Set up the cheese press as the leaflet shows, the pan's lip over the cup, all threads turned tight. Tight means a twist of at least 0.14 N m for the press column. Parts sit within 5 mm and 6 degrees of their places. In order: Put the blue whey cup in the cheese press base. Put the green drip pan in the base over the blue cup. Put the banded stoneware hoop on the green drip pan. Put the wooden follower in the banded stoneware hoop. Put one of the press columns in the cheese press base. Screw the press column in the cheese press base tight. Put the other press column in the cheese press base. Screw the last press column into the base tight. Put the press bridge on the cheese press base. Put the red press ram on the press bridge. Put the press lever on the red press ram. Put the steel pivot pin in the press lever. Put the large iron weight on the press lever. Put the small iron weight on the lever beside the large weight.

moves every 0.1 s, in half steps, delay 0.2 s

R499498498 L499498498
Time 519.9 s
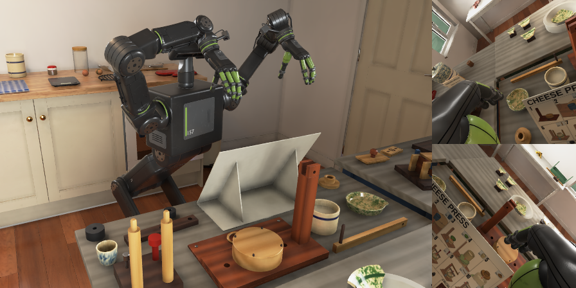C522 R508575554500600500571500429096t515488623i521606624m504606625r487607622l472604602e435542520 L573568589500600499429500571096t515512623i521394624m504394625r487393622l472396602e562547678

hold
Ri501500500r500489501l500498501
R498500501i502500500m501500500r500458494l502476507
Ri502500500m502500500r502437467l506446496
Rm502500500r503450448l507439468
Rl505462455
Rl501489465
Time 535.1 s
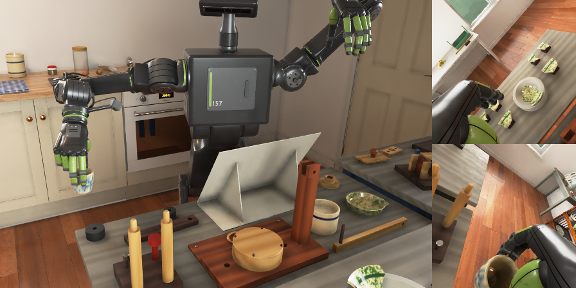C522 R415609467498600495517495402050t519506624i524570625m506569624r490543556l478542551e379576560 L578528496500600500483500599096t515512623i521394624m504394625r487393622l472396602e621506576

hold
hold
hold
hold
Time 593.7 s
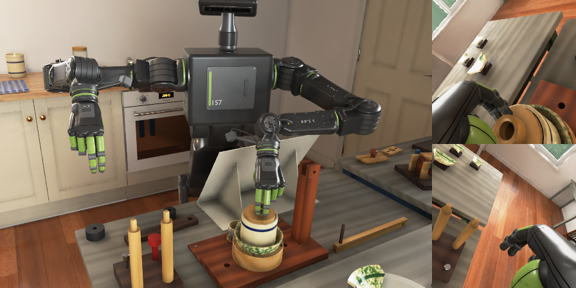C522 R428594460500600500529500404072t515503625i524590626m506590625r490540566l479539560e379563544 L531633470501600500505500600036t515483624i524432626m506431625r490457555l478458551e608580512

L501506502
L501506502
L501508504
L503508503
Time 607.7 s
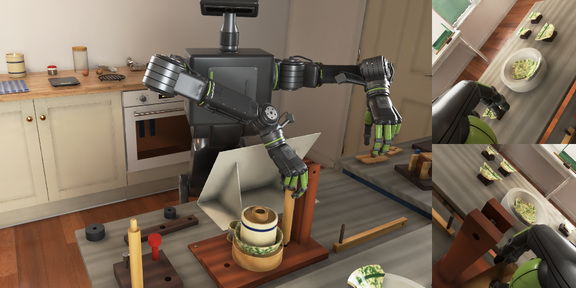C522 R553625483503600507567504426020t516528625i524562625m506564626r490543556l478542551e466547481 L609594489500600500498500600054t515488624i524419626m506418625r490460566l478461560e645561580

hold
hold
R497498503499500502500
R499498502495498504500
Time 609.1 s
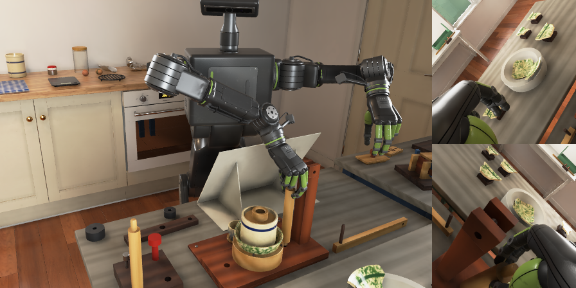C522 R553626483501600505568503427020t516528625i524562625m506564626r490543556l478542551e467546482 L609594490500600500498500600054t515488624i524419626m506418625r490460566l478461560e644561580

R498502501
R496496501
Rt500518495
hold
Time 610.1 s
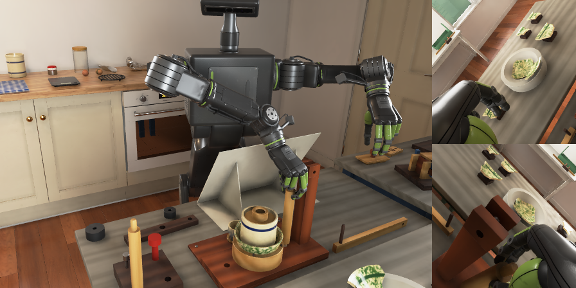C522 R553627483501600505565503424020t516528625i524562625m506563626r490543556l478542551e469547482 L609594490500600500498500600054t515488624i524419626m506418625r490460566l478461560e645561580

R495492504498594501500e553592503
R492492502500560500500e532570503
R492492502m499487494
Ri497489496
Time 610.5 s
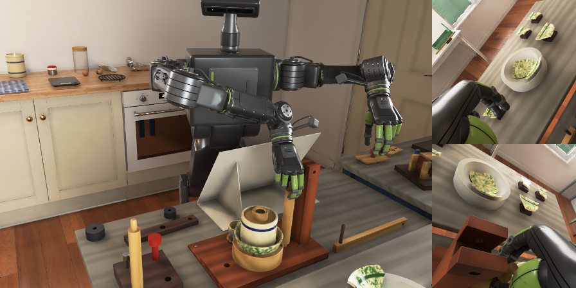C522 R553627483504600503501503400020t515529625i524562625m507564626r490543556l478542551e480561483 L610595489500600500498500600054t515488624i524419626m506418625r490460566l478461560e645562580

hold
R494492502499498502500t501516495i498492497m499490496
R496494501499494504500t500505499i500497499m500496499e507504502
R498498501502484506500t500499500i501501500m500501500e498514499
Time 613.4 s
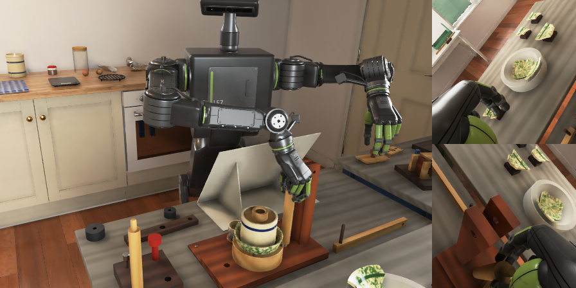C522 R553627483487596523577525441023t515529624i524566626m506567625r490541564l479539558e464566480 L609594490500600500498500600054t515488624i524419626m506418625r490460566l478461560e645561580

R494498500498604501500i498490497l500500498
R494496502498608501500t503521493r500500497l500500498
R494496502500608500500
R493498504500608500500r500501497l500501498
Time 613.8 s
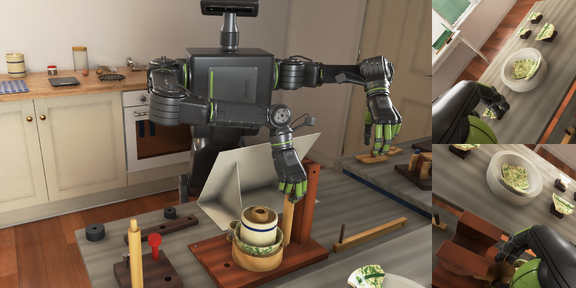C522 R553627483502596526529524407022t514529624i524565625m506567625r490540561l479539555e469565480 L609594490500600500498500600054t515488624i524419626m506418625r490460566l478461560e645561580

R493496504500608500500e560524517
R494496506500608500500
R494498508500608500500r499501499l500501499
R496498507499608502500e555504523
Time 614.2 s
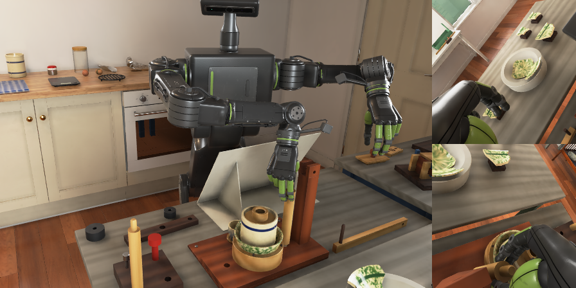C522 R553627483522597514443524421022t514529624i524566625m506566625r491541557l479540552e483570484 L610595490500600500498500600054t515488624i524419626m506418625r490460566l478461560e644561580

R496498507499608502500e548488521
R496496507498606501500t503521493r500501499l500501499e537494518
R496496507500606500500e532494515
R496498507500588500500
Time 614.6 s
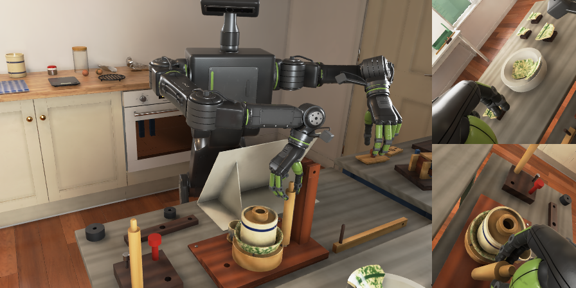C522 R553627483525597495405523478022t515529624i524566625m506566625r490542557l478541552e491570487 L610594489500600500498500600054t515488624i524419626m506418625r490460566l478461560e645561580

R495496506499544498500e512496505
R495496504499512498500
hold
hold
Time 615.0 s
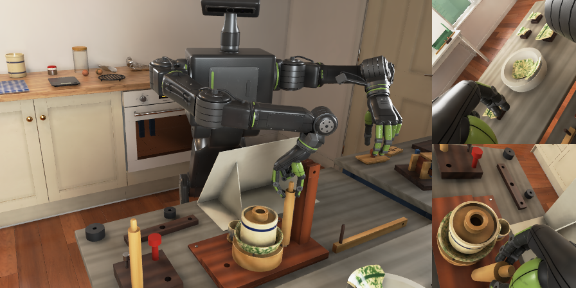C522 R553627483518597482409523535022t515529624i523565625m506565625r490543556l478542551e496569490 L610594489500600500498500600054t515488624i524419626m506418625r490460566l478461560e645561580

R494496502500492500500t501512497i499495499m500495499
R495496497500482500500t500501500i500499500m500499500
R494496495499454498500t500498500i500502500m500502500
R494498495499424498500t500496500i500504500m500504500
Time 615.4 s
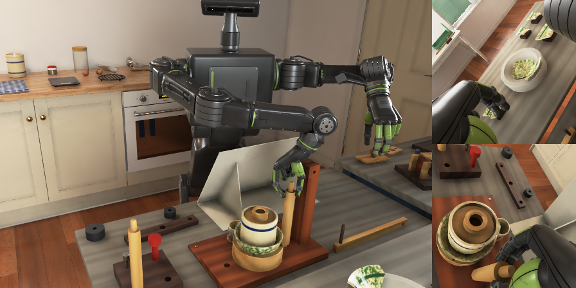C522 R553627483518597482409523535022t515528624i523565625m506565625r490543556l478542551e496569490 L610594490500600500498500600054t515488624i524419626m506418625r490460566l478461560e644561580

R497498497501408498500i500504500m500505500
R499498498502402499500i500502500m500503500
R499498498500400500500t500498500i500501500r500499502l500499501e466500485
R499498498500398500500r500499504l501498503e459510483
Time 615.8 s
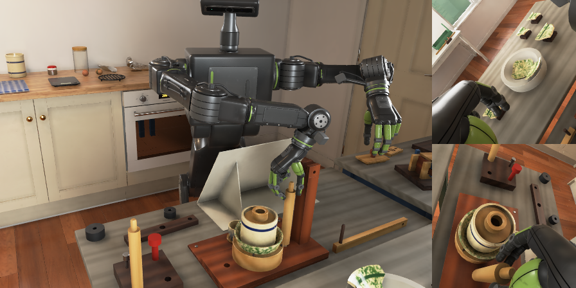C522 R553627482525597493404524487030t515524625i523569625m506569625r490543556l478542551e492566488 L609594490500600500498500600054t515488624i524419626m506418625r490460566l478461560e644561580

R499498498502398499500t500499500i500501500l501498506e450512482
R499498498502400499500r500499506l500500504e449520484
R500498500502400499500l500499502e445522485
R502498499502400499500r500499505l500500502
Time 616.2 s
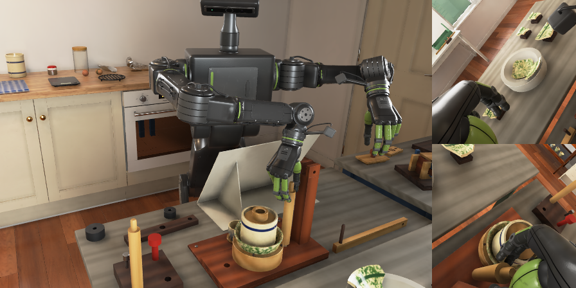C522 R553627482522597513440524423033t515523625i523570625m506570625r490541559l479540554e483566484 L609594490500600500498500600054t515488624i524419626m506418625r490460566l478461560e644562580

R500500500500400500500r500500502
R500496500499398498500r500500502
R501500502502398499500l500500502
R501498502502406499500
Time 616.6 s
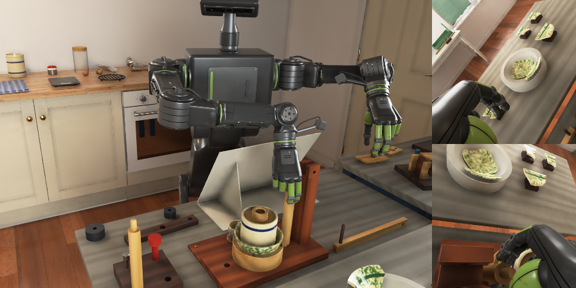C522 R553627482507597525510525404033t515523625i523570625m506570625r490540565l478540557e472567481 L609594489500600500498500600054t515488624i524419626m506418625r490460566l478461560e644561580

R500498500499442498500l501500501
R498498501499480498500l501499501
hold
hold
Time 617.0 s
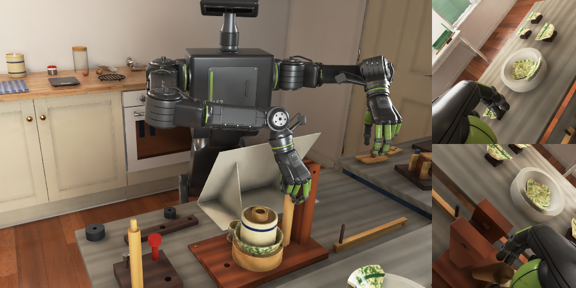C522 R553627482491596525565525428033t515523625i523570625m506570625r490540566l478540559e465567480 L609594489500600500498500600054t515488624i524419626m506418625r490460566l478461560e644561580

Rt500506500i500496500m500495500
hold
Ri500496500m500495500
Rt500500499i500496500m500495500
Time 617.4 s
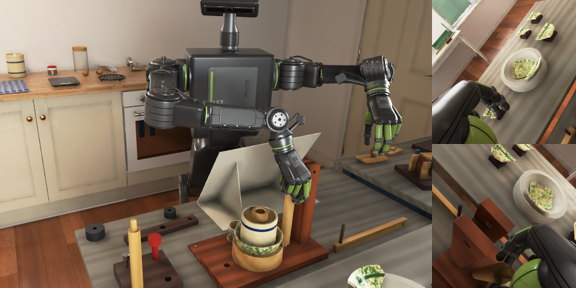C522 R553627482491596525566525429026t515526625i523567625m506567625r490540566l479539560e464567480 L609594490500600500498500600054t515488624i524419626m506418625r490460566l478461560e645561580

Rt500502500i501500500m500499500
Rt501510498i500497499m500497499r500500499l500500499
Rt501519495i499494498m500494497r500500497l500500497
Rt502524492i498490497m500491496l501500497
R499498502500506500500t502522493m500490496r500500497
R496498501500542500500m500489495r500500497l501501497
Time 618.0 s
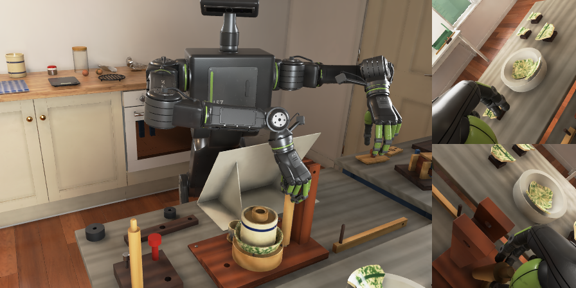C522 R553627482491596525566525429023t515527625i524565625m506565625r490540565l479539559e464567480 L609594490500600500498500600054t515488624i524419626m506418625r490460566l478461560e644561580

R496498501500582500500
R494498502498598501500r500500497l500500498
R494498502498600501500r500500497l500500498
R497498503501602502500
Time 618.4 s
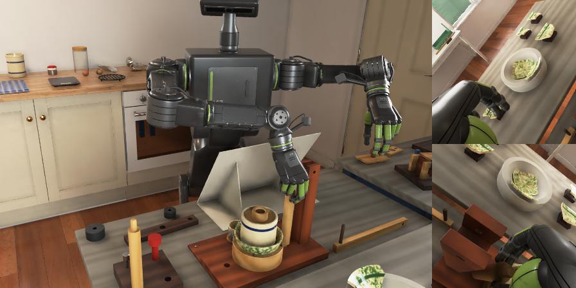C522 R553627482499596527541525412022t514528624i524565625m506566625r490540561l479540555e467567480 L609594489500600500498500600054t515488624i524419626m506418625r490460566l478461560e644561580

R497496503501602502500e559520515
R497498503500602500500t505522493r500501498l500501498
R495498504500602500500
R495498504500602500500e554502519
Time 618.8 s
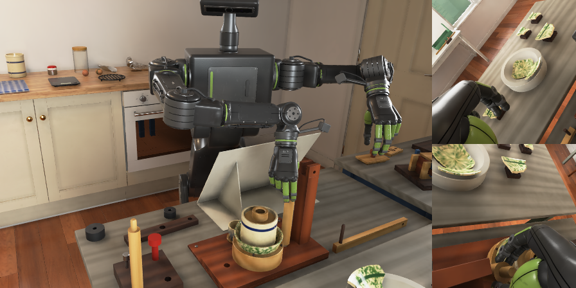C522 R553628482519597518460524412022t513528624i524565625m506566625r491540558l479540553e481570483 L609594490500600500498500600054t515488624i524419626m506418625r490460566l478461560e644561580

R497498503498600501500t506522493r499501499l500501499e552494520
R497498503498600501500e548490519
R497498503500602500500
R499498502500602500500r500502499e534492517
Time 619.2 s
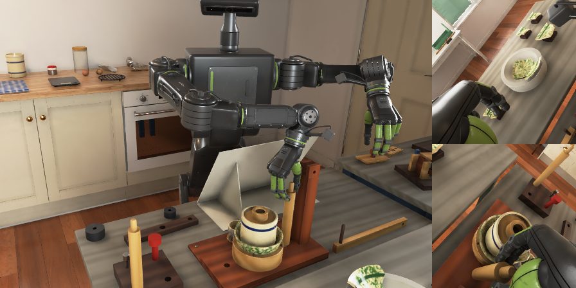C522 R553628482526597499410523464022t514528624i524565625m506566625r490541557l478541551e491570487 L610594490500600500498500600054t515488624i524419626m506418625r490460566l478461560e645561580

R499498502500596500500
R496498501500560500500
hold
R496496499499504498500
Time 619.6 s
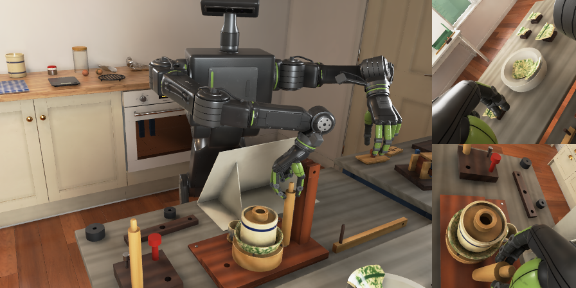C522 R553628482519597483406523526022t514528624i524565625m506566625r490543556l478541551e496570489 L610594490500600500498500600054t515488624i524419626m506418625r490460566l478461560e645562580

hold
hold
R496498501
hold
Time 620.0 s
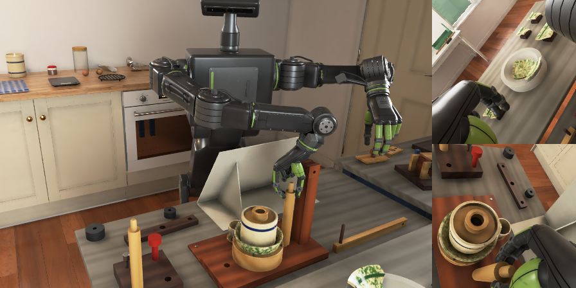C522 R553628482518597481409524535022t514528624i524565625m506566625r490543556l478541551e496570490 L610594490500600500498500600054t515488624i524419626m506418625r490460566l478461560e645561580

hold
hold
R496498499500494500500t505519494i499492498m499490496
R495496497502482499500t502508498i500497499m500496498
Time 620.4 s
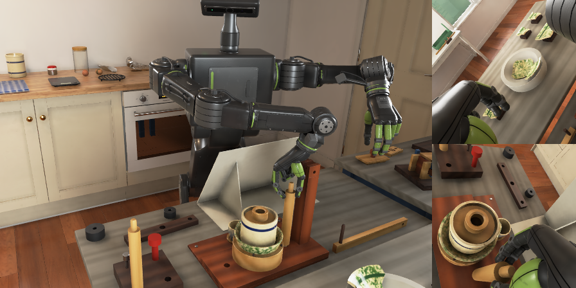C522 R553628482518597481409524535022t514528624i524565625m506566625r490543556l478541551e496570490 L610594490500600500498500600054t515488624i524419626m506418625r490460566l478461560e645561580

R494496495502454499500t500499500i500501500m500501500
R494498495501426498500t499497500i500503500m501503500
R496498495501408498500t499496500i500504500m500505500
R497498497502402499500i500503500
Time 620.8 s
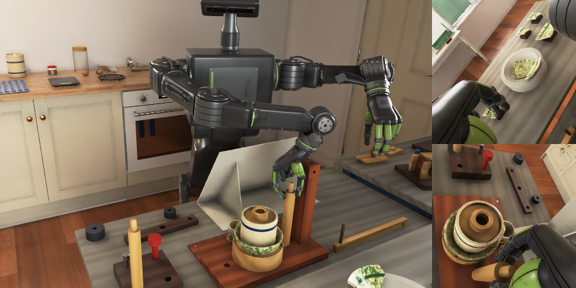C522 R553628482521597485405523519024t515527624i524565625m506566625r490543556l478541551e495569489 L610594490500600500498500600054t515488624i524419626m506418625r490460566l478461560e645561580

R498496499500400500500t500498500m500502500e471492486
R500498500500398500500i500501500r500499502l500499501e459506483 Le501500502
R500498500502398499500e453518483
R499500498502400499500r500499504l500499503e449522484
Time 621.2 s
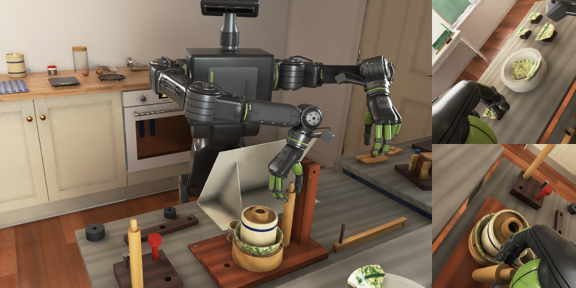C522 R553627482525597506421524443032t514523624i524569625m506571625r490543556l478541551e486566485 L609594490500600500498500600054t515488624i524419626m506418625r490460566l478461560e644561580

R502496499502400499500t501499500i500501500r500499503e448522487
R500500500500400500500r500497504l501499506
R500500500499400498500r500499506
R501496502502398499500l500500503
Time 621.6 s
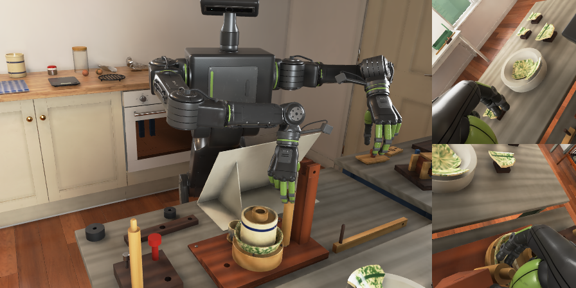C522 R553628482516596521474525407033t514523624i524570625m506571625r490542559l478540553e477569482 L609594489500600500498500600054t515488624i524419626m506418625r490460566l478461560e644561580

R501496502502398499500l500500502
R501498502500406500500
R499500502499442498500r500500501
hold
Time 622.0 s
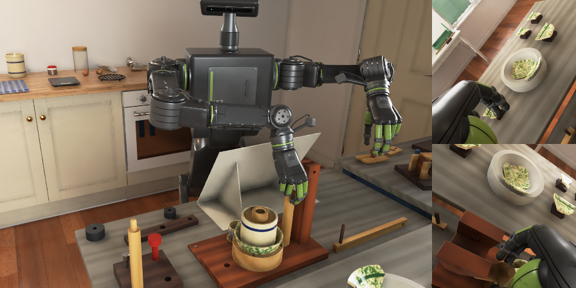C522 R553628482497596527547525415033t515522624i524571625m506571625r490540565l478540558e467568480 L609594490500600500498500600054t515488624i524419626m506418625r490460566l478461560e644561580

hold
R498496501500500500500
hold
hold
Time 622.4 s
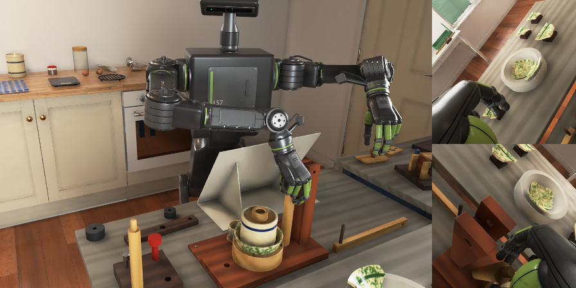C522 R553628482491596525567524430033t515522624i524571625m506571625r490540566l478539559e464568480 L609594490500600500498500600054t515488624i524419626m506418625r490460566l478461560e644561580

R497498503t500505500i500495500m500495500
Ri500491500m500491500
Rt500505500i500496500m500496500
Rt500499500i500501500m500499500
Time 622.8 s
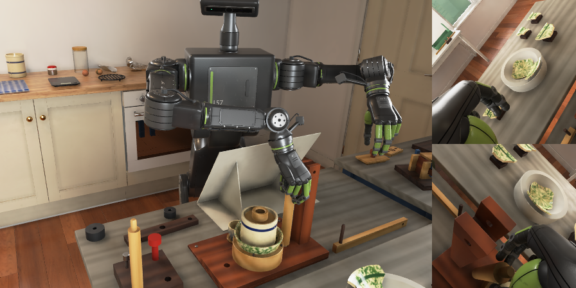C522 R553628482491596525567524430029t515525624i524568625m506568625r490540566l478539559e464568480 L609594490500600500498500600054t515488624i524419626m506418625r490460566l478461560e645561580

Rt501508498i499498499m500498499r500500499
Rt501516495i499493498m499493497r500500497l501500498
R496498501500508500500t502521493i498489497m499490496
R496498501500542500500t502520494r500500497l501500497
R496498501500580500500m500490496r500500497e530504503
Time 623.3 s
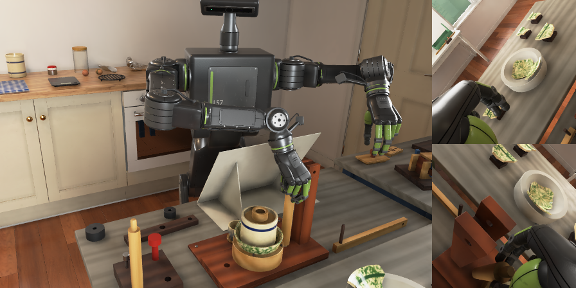C522 R553628482491596525565524428023t515528624i524565625m506566625r490540564l479539558e464568480 L609594490500600500498500600054t515488624i524419626m506418625r490460566l478461560e644561580

R494498502500598500500r500500497l500500498
R494498502500602500500r500500497l500500498
R497498503499602502500
R497498503499600502500r500501497l500501498
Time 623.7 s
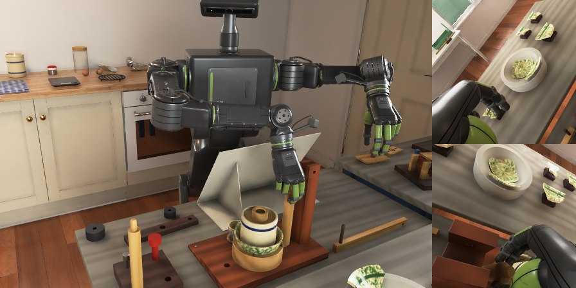C522 R553628482507596526515525404022t514528624i523565625m506566625r490540561l479539555e469569480 L609594490500600500498500600054t515488624i524419626m506418625r490460566l478461560e645562580

R495498504500600500500
R495498504500602500500
R497498503500602500500r499501498l500501498e556506520
R497498505500602500500e552492520
